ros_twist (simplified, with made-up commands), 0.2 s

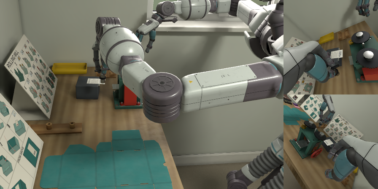R 649 -423 197, 11 9 -99, 76 63 14, 37, tips 21 29 153, 33 87 154, 9 86 154. L 796 -94 203, -2 2 -100, -59 81 3, 4, tips 21 -44 153, 34 -66 154, 8 -70 154. Base. Camera 503 1159 758, 8 -88 -47, -99 -11 5

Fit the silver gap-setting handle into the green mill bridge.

right_twist: {linear: {x: 0.000, y: 0.000, z: 0.000}, angular: {x: 0.00, y: 0.00, z: 0.00}}
right_gripper: {position: 0.037}
right_thumb: {thumb_x: 0.000, thumb_y: 0.000, thumb_z: 0.000}
right_index: {index_x: 0.000, index_y: 0.000, index_z: 0.000}
right_middle: {middle_x: 0.000, middle_y: 0.000, middle_z: 0.000}
left_twist: {linear: {x: -0.049, y: -0.051, z: 0.087}, angular: {x: 0.03, y: 0.05, z: 1.10}}
left_gripper: {position: 0.000}
left_thumb: {thumb_x: 0.000, thumb_y: 0.000, thumb_z: 0.000}
left_index: {index_x: 0.000, index_y: 0.000, index_z: 0.000}
left_middle: {middle_x: 0.000, middle_y: 0.000, middle_z: 0.000}
cmd_vel: {linear: {x: 0.000, y: 0.000}, angular: {z: 0.00}}
